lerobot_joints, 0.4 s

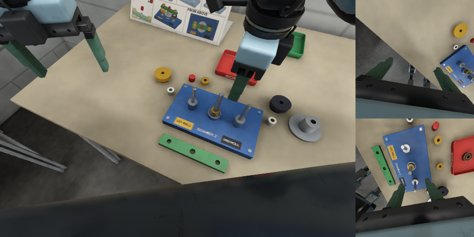R joints 138 43 -89 121 -73 94 21, 416 -163 149, 0 0 -100, 85 -53 0, 54. L joints 140 39 -88 108 -72 98 -110, 469 165 186, 0 0 -100, 0 -100 0, 110. Torso joints 341. Camera 202 -8 404, 50 -6 -86, -13 -99 0
{"right_j1.pos": 138.0, "right_j2.pos": 43.1, "right_j3.pos": -89.2, "right_j4.pos": 121.1, "right_j5.pos": -73.3, "right_j6.pos": 94.2, "right_j7.pos": 20.9, "right_grip.pos": 49, "left_j1.pos": 139.9, "left_j2.pos": 39.2, "left_j3.pos": -88.1, "left_j4.pos": 107.6, "left_j5.pos": -72.3, "left_j6.pos": 98.4, "left_j7.pos": -110.0, "left_grip.pos": 100, "t1.pos": 340.6}

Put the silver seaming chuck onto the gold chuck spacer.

{"right_j1.pos": 135.0, "right_j2.pos": 60.2, "right_j3.pos": -89.0, "right_j4.pos": 129.2, "right_j5.pos": -76.6, "right_j6.pos": 95.8, "right_j7.pos": 11.9, "right_grip.pos": 49, "left_j1.pos": 139.9, "left_j2.pos": 39.2, "left_j3.pos": -88.1, "left_j4.pos": 107.6, "left_j5.pos": -72.3, "left_j6.pos": 98.4, "left_j7.pos": -110.0, "left_grip.pos": 100, "t1.pos": 340.4}
